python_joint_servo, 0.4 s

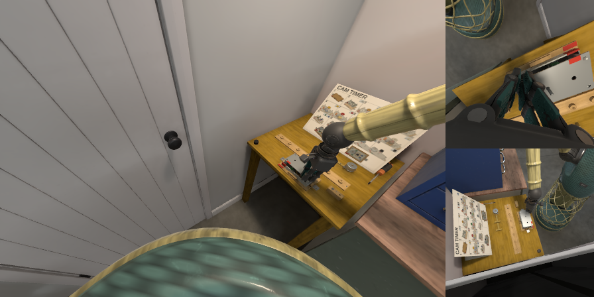R joints 150 31 9 130 -61 -36 -42, 551 -288 870, 0 0 -100, 100 -1 0, 8. Torso joints 564. Camera 129 14 1414, 69 12 -72, 17 -98 0
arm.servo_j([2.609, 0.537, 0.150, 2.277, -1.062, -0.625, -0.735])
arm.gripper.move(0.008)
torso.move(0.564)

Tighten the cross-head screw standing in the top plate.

arm.servo_j([2.621, 0.370, 0.039, 2.252, -0.796, -0.475, -0.076])
